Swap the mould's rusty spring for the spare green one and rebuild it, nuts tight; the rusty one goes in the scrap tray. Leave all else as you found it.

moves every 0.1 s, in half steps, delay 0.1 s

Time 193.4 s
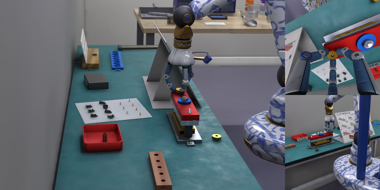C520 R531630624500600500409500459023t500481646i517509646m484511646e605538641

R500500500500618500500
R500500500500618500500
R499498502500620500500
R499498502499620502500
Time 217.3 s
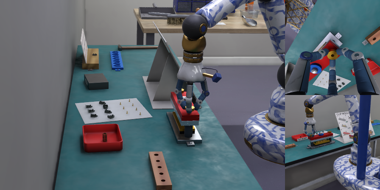C520 R536630579500600500400500502023t500480646i517510646m483509646e597541625

R498502499500620500500t501511495
R498502499500618500500t501510495i486494493m510496495e504500493
R498502499500618500500t501510495
R498502501500620500500
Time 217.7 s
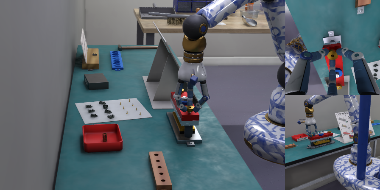C520 R536630579501600500438500579023t500481646i517510646m483510646e599541623

R498502501500620500500t501512495i484492492m514494494
R498500501500620500500t501512495i484491492
R498500501500618500500t501512495m515494494
R498502501500612500500t501512495
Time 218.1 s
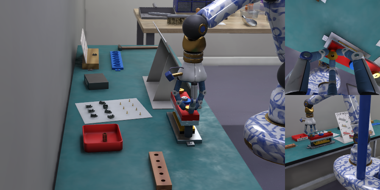C520 R535630579500600500512500599023t500481646i516510646m482510646e600540620

R499502502500570500500
R499502502500526500500
Rt501511495i486491492m514495494
Rt501510495i487492493m513495494
